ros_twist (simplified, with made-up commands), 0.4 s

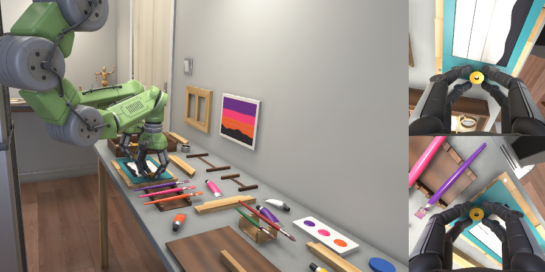R 330 -30 38, 0 0 -100, -76 65 0, 17, tips 18 -16 147, 18 17 147, -18 17 147, -18 -17 147. L 330 187 39, 0 0 -100, -98 -19 0, 17, tips 19 16 147, 18 -17 147, -18 -17 146, -18 17 147. Base. Camera 4 -924 419, 49 84 -25, 87 -49 7

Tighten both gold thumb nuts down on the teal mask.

right_twist: {linear: {x: -0.001, y: 0.000, z: 0.001}, angular: {x: 0.00, y: 0.01, z: 2.13}}
right_gripper: {position: 0.017}
right_thumb: {thumb_x: 0.000, thumb_y: 0.000, thumb_z: 0.000}
right_index: {index_x: 0.000, index_y: 0.000, index_z: 0.000}
right_middle: {middle_x: 0.000, middle_y: 0.000, middle_z: 0.000}
right_ring: {ring_x: 0.000, ring_y: 0.000, ring_z: 0.000}
left_twist: {linear: {x: 0.000, y: -0.001, z: 0.000}, angular: {x: -0.01, y: 0.01, z: 2.10}}
left_gripper: {position: 0.017}
left_thumb: {thumb_x: 0.000, thumb_y: 0.000, thumb_z: 0.000}
left_index: {index_x: 0.000, index_y: 0.000, index_z: 0.000}
left_middle: {middle_x: 0.000, middle_y: 0.000, middle_z: 0.000}
left_ring: {ring_x: 0.000, ring_y: 0.000, ring_z: 0.000}
cmd_vel: {linear: {x: 0.000, y: 0.000}, angular: {z: 0.000}}
